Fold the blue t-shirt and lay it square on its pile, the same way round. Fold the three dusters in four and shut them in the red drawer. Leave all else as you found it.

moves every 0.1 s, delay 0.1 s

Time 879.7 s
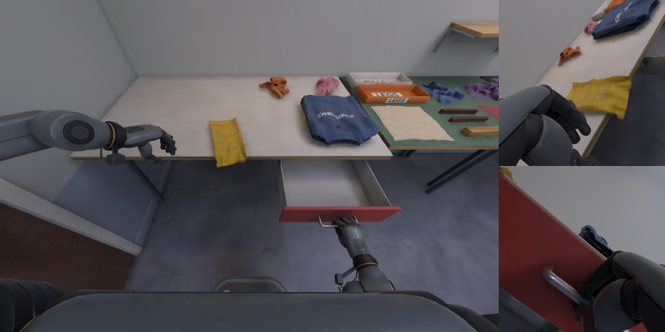C552 R582666304500578562500438578000t516548620i524558624m506556623r486561621e563603181 L433600335504600508451509414026t517475623i525432625m506432624r486432621e375528238 E500552

hold
hold
R499498487
R499498481
R498498483
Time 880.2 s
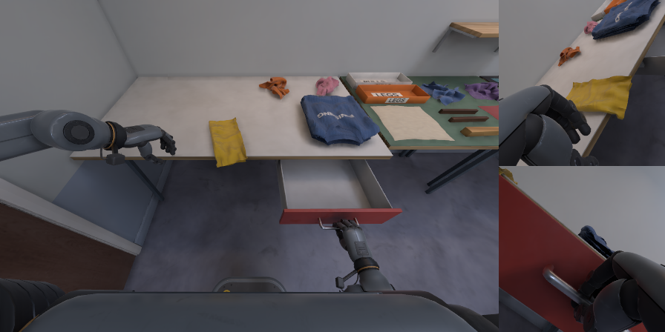C552 R582666300500578562500438578000t516548620i524558624m506556623r486561621e562601178 L433600335504600507451509414026t517475623i525432625m506432624r486432621e375528238 E500552

R498498489
R498498493501500500500
hold
hold
R498498487
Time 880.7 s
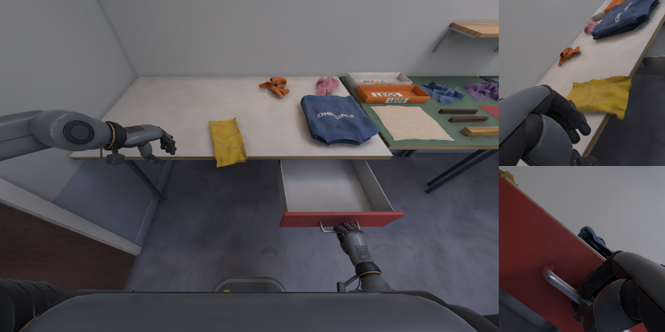C552 R582666299500578563500437578000t516548620i524558624m506556623r486561621e561600178 L433600335504600508451509414026t517475623i525432625m506432624r486432621e375528238 E500552

R498498481
R498498483
hold
hold
hold
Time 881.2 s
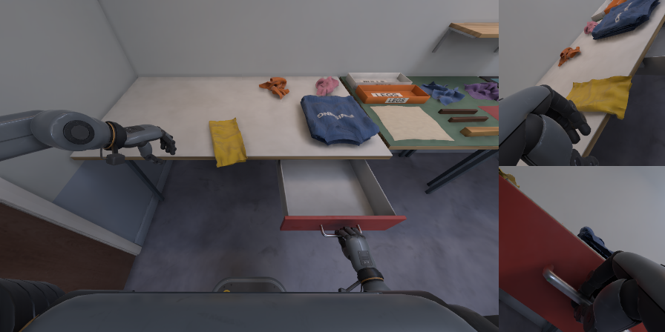C552 R582666295500578563500437578000t516548620i524558624m506556623r486561621e560598176 L433600335504600508451509414026t517475623i525432625m506432624r486432621e375528239 E500552

R498498487
R498498480
R498498482
hold
hold
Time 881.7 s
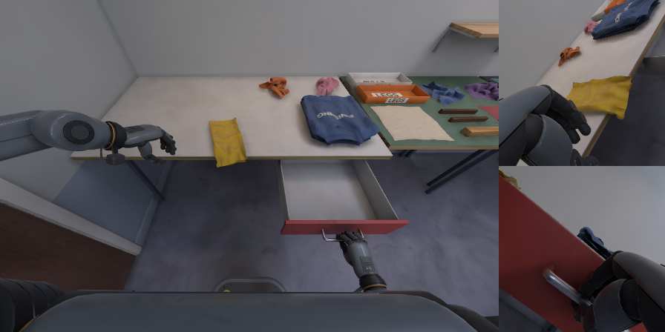C552 R582666292500578563500437578000t516548620i524558624m506556623r486561621e560596174 L433600335504600508451509414026t517475623i525432625m506432624r486432621e375528239 E500552

hold
R498498496t503514493i499489496m500496498r500498499
R499499498t500500501i500499500m500499500r500500501
R499499499t500499500i500501500m500501500r500501500
Rt500499500i500501500m500502500r500502500
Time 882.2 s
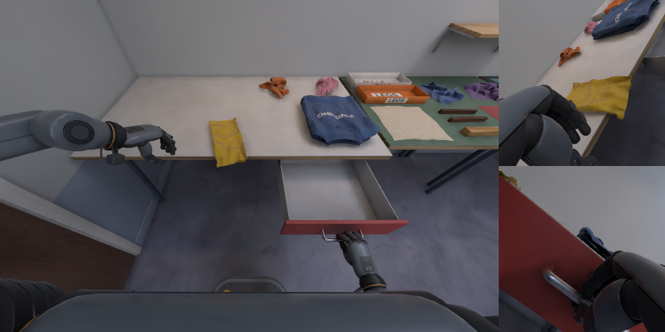C552 R582666292500578563500437578000t516546621i525559625m506557624r486562622e560596175 L433600335504600508451509414026t517475623i525432625m506432624r486432621e375528239 E500552

R500500500t500499499i500501499m500502499r500502499
Rt500498499i500501499m500503499r500503500
Rt500486501i501508500m500509500r499508500
R500499499t500482502i501511500m500511501r499508500
R500495495t501485502i501507500m500508501r500505500
R499491490t501491502i500501501m500503501r500499500
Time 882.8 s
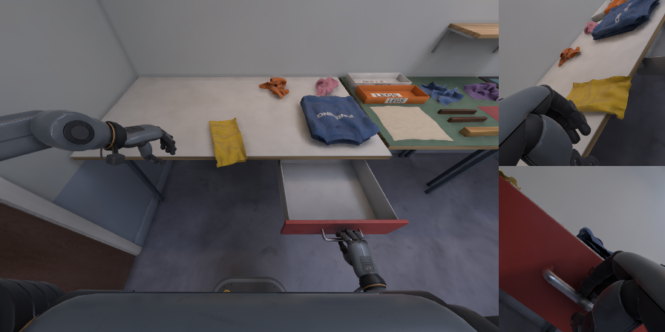C552 R582666292500578563500437578017t516534622i525568624m506566624r485570621e560596175 L433600335505600508451509414026t517475623i525432625m506432624r486432621e375528239 E500552

R499486487i500499500
R499481488i500499500m500499500
R501477493498500500500t500499500
R503475500496500500500
R504474503496500500500e504488493
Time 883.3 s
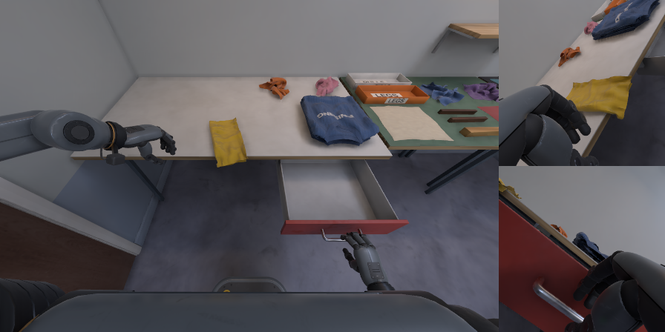C552 R582657287500579562500438579028t517525624i526569625m506569625r485569621e559588169 L433600335505600508451509414026t517475623i525432625m506432624r486432621e376528239 E500552

R505474504497500500500e489497498
R505473505497500500500e478504501 L500499500
R503471505496500500500e479505503
R502470508496500500500t500494500i501506500m500506500r499506500e493502501
R501470512497500501500t500489500i501511500m500511500r499511500e513497498
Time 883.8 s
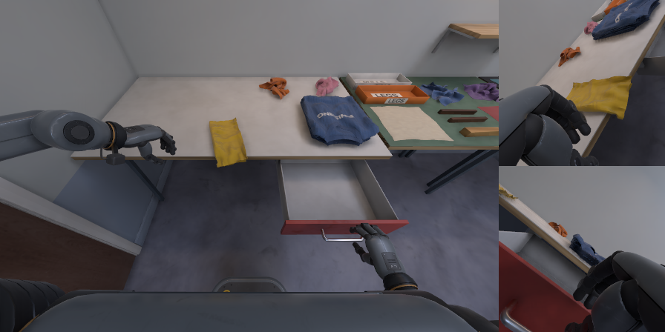C552 R585643289500583556500444583028t517524623i526569625m506569624r485569621e554587168 L433600335504600508451509414026t517475623i525432625m506432624r486432621e376528239 E500552

R501469517e535492497
R501468522499500500500e558483499
R499474520
R499487510
R499497502501500501500
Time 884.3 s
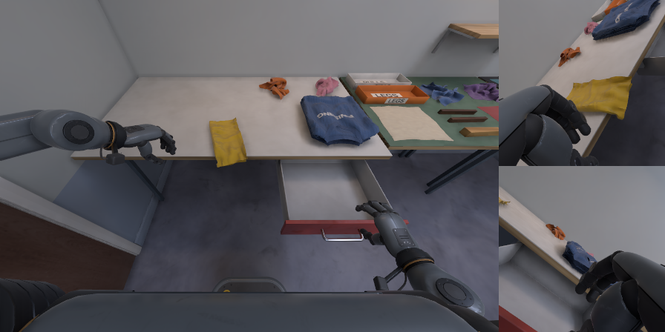C552 R585627297501585552500448585050t517514623i527580625m506580625r484580621e576580168 L433600335504600508451509414026t517475623i525432625m506432624r486432621e375528239 E500552

hold
hold
hold
R501501501
R499500503501500501500
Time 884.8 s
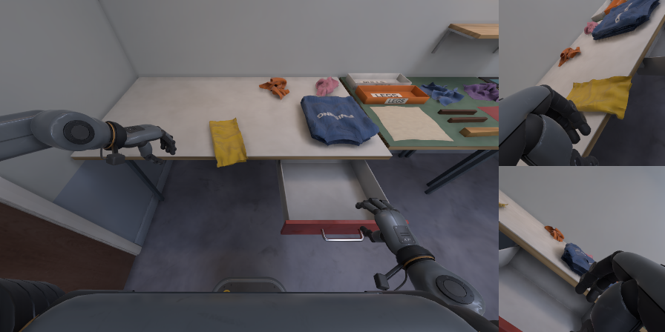C552 R585626298500585553500447585050t517514623i527580625m506580625r484580621e576580168 L433600335505600508451509414026t517475623i525432625m506432624r486432621e376528239 E500552

R496500508502501502500
R494499513504502503500
R491499519505502505500 L500500500
R488499524506502506500
R485498529507502507500
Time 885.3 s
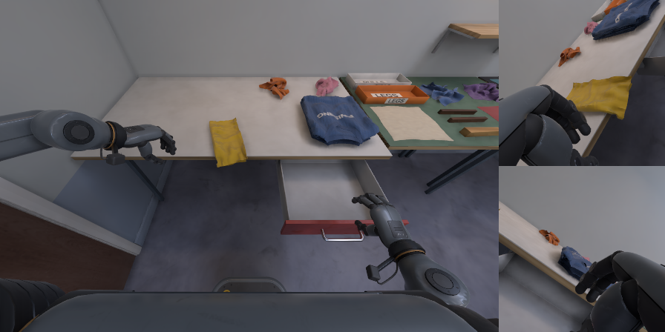C552 R581626305496581558506442581050t517514623i527580625m506580625r484580621e577588173 L433600335504600508451509414026t517475623i525432625m506432624r486432621e375528239 E500552

R481498533507503509500
R475497536507503510500e510529528
R470497538506502510500e505533532
R464497540505501510500e504533538
R458496541504500510500e506531543
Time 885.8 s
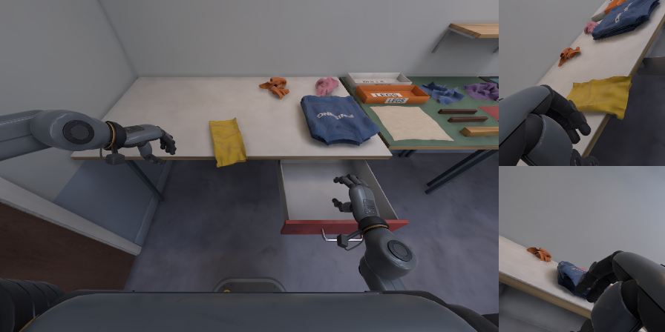C552 R570624322487573567518435574050t517514623i527580625m506580625r484580621e581600185 L433600335504600508451509414026t517475623i525432625m506432624r486432621e375528239 E500552

R453496540503498510500e505529547
R448496538501497509500e505525550
R442495535499495507500e504522554
R438494531498494504500e503518556
R436495526497493501500e502513558
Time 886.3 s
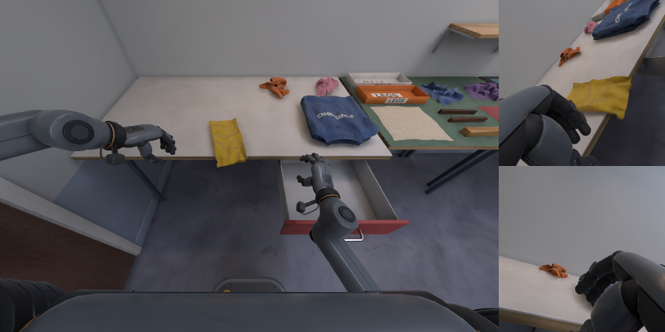C552 R542622343472567569526436573050t517514623i527580625m506580625r484580621e583615211 L433600335504600508451509414026t517475623i525432625m506432624r486432621e375528239 E500552

R436496520497492499500e502508558
R438497515496491496500e501503557
R442498510496492493500e499499555
R447500506496492492500e498495552
R454502502497492490500e498493548
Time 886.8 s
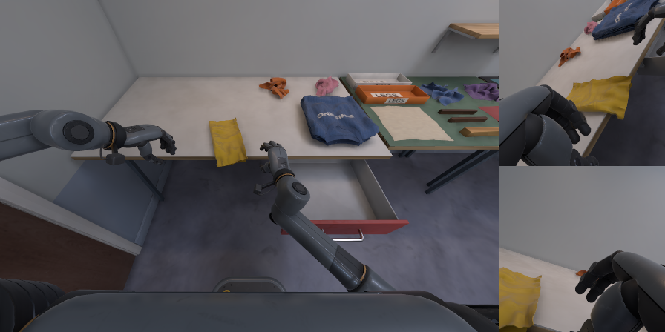C552 R505621353467574559511441580050t517514623i527580625m506580625r484580621e582619247 L433600335504600508451509414026t517475623i525432625m506432624r486432621e375528239 E500552

R461503500497493489500e497490545
R468503500498494488500e496488541
R474504499499495488500e496487536
R480504499499496489500e496488531
R486504499499497490500e497489525
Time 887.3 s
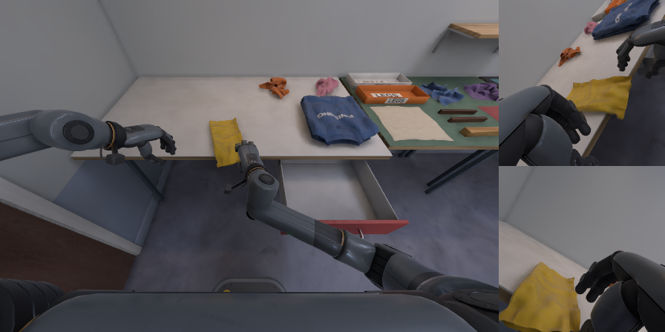C552 R489623353476581554491443582050t517514623i527580625m506580625r484580621e581614265 L433600335504600508451509414026t517475623i525432625m506432624r486432621e375528239 E500552

R490503500500498492500e497490520
R493502500500499494500e498492515
R496501500500499496500e498495509
Re499497504
R500500500500500499500
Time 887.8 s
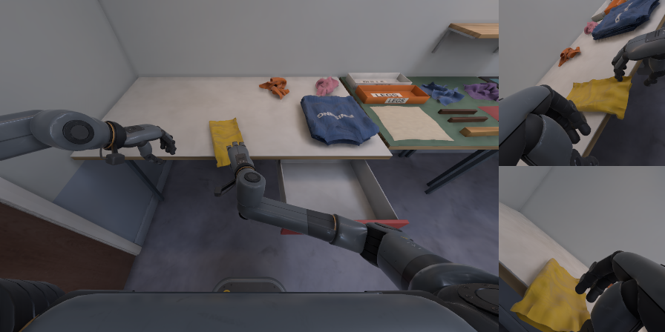C552 R484625353486584553480446582050t517514623i527580625m506580625r484580621e579609275 L433600335504600508451509414026t517475623i525432625m506432624r486432621e375528239 E500552

hold
hold
R499509501503500501500t500498500i500501500m500501500r500501500
R497518503506500502500t500493500i501507500m500507500r499507500
R496522504508501502500t500488500i501512500m500512500r499512500
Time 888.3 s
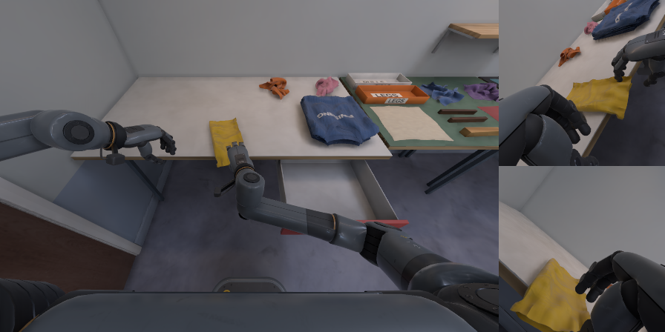C552 R484628353487582555480443580052t517513623i527581625m506581625r484581621e579610274 L433600335505600508451509414026t517475623i525432625m506432624r486432621e375528239 E500552

R497520505508501502500t500488500i501512500m500512500r499512500
R497518506507500502500
R497516508507500502500
R497514509508500502500
R497513509508500502500e494499506
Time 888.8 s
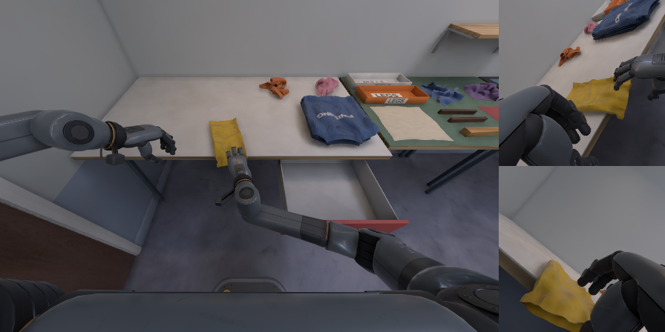C552 R482637357485574565483433572078t517500624i528594625m506594625r483594621e576612272 L433600335504600508451509414026t517475623i525432625m506432624r486432621e375528239 E500552

R497511511506501502500
R497509514505501501500
R497507515504501501500
R498505516504501501500
R498503516
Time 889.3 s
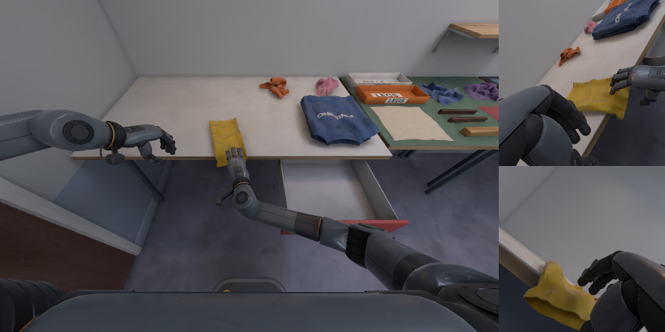C552 R480642363484566573486425564078t517499623i528594625m506594625r483594621e571612275 L433600335504600508451509414026t517475623i525432625m506432624r486432621e375528239 E500552

R498501516
R497499515
R498498515
R498498512
R499498508
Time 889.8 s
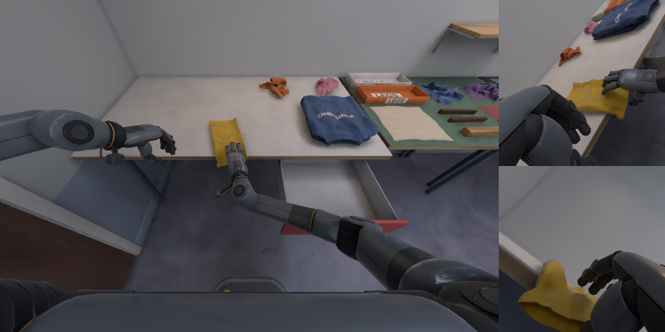C552 R478642373484564575487423563078t517499623i528594625m506594625r483594621e566610280 L433600335504600508451509414026t517475623i525432625m506432624r486432621e375528239 E500552

R499497504
R500495501499500500500
R500492499498500500500
R501489499
R501486500499500499500
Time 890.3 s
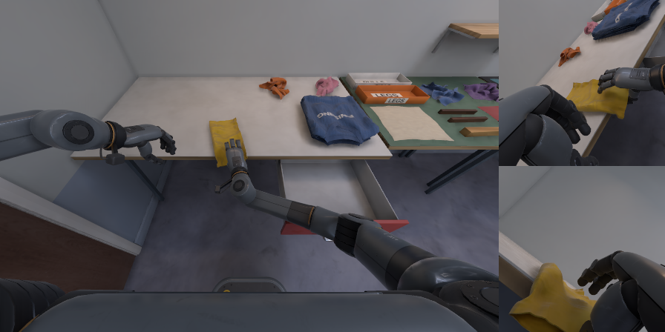C552 R478640374484565574487424564079t517499623i528594625m506594625r483594621e566609281 L433600335505600508451509414026t517475623i525432625m506432624r486432621e375528239 E500552

R500486501499500499500
R499491500499500500500
hold
hold
hold
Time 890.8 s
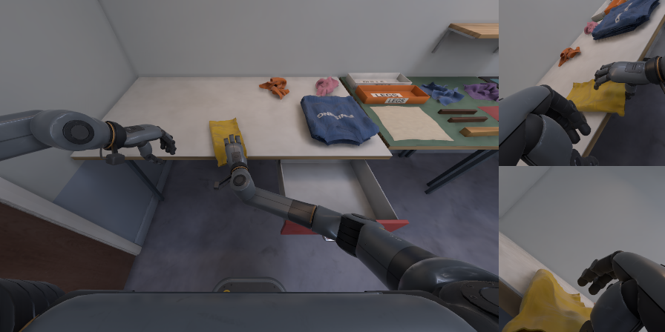C552 R478635374484567573486426565079t517499623i528594625m506594625r483594621e567609280 L433600335505600508451509414026t517475623i525432625m506432624r486432621e375528239 E500552

R500499499499500500500t500505500i499495500m500495500r500495500
R500498499
R501498499499500500500t500505500i499495500m500495500r500495500e503498502
R501498498498500499500t500501500i500499500m500499500r500495500
R500497498t500510500i500494500m500497500r501494500
R500498498499500500500t500502500i500497500r500498500
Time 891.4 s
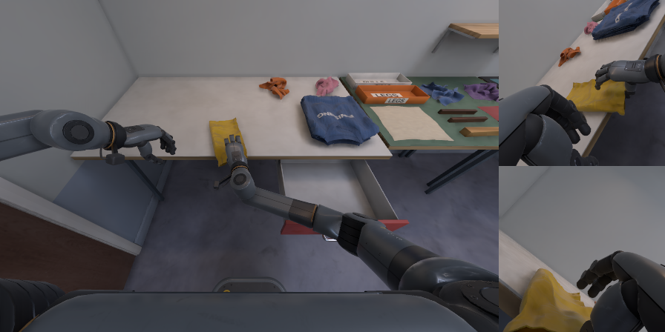C552 R478634374485568571486427567068t517504623i527589625m506589625r484588621e568609281 L433600335505600508451509414026t517475623i525432625m506432624r486432621e375528239 E500552

R501499498499500500500t500506500i499493500m500493500r500495500
R501500498498500500500t500504500m500495500r500495500
R501500498i500495500m500495500
R501500498498500500500t500504500i500495500m500495500r500495500
R501500498t500504500m500495500
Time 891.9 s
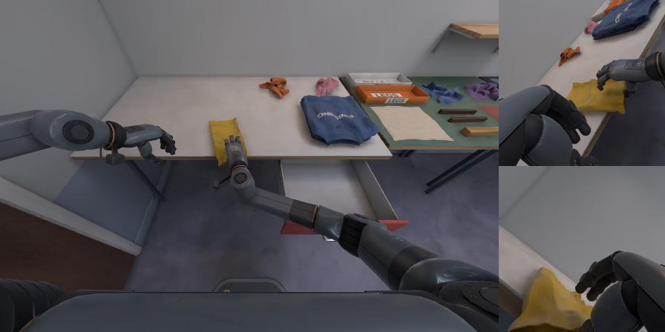C552 R478634372485570569485429569053t517512624i527580625m506582625r484581621e568609280 L433600335505600508451509414026t517475623i525432625m506432624r486432621e375528239 E500552

R500500498499500499500t500506500i500495500m500494500r500495500
R500501497498500499500t500510500i500495500m500495500r500495500
R500501497t500504500i500495500m500495500r500495500
R501501498499500500500t500504500i500495500m500495500r500495500
R501502498499500500500t500501500i500499500m500499500r500495500
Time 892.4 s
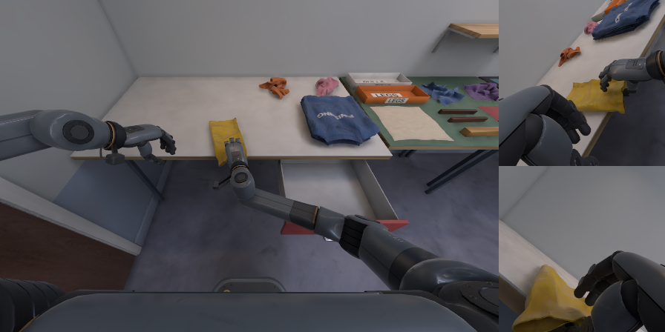C552 R479634371485573567485431571036t517521624i526573625m506573625r485573621e569610280 L433600335505600508451509414026t517475623i525432625m506432624r486432621e375528239 E500552

R501502498498500500500t501511498i500495499m500497499r500495500
R500501498t500501500i500498500m500498500r500498500
R500500498t500503500i500496500m500495500r500495500
R500501497t499502501i500497501r500495500
Ri500496500m500495500
